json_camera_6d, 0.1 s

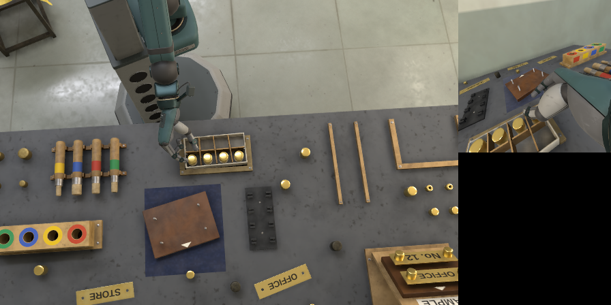R -111 2 1161, 60 65 46, -63 74 -21, 15, tips 15 25 124, 15 69 126, 6 43 73. Base. Camera 1207, 1 -27 -96
{"arm": {"position": [-0.111, 0.002, 1.161], "rotation": [0.485, 0.164, -0.859, -0.633, 0.744, -0.215], "gripper": 0.015, "thumb": [0.015, 0.025, 0.124], "index": [0.015, 0.069, 0.126], "middle": [0.006, 0.043, 0.073]}, "base": [0.000, 0.000, 0.000]}

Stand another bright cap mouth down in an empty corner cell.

{"arm": {"position": [-0.111, 0.002, 1.161], "rotation": [0.485, 0.165, -0.859, -0.633, 0.744, -0.215], "gripper": 0.016, "thumb": [0.015, 0.026, 0.124], "index": [0.015, 0.068, 0.125], "middle": [0.006, 0.043, 0.073]}, "base": [0.005, 0.000, -0.005]}
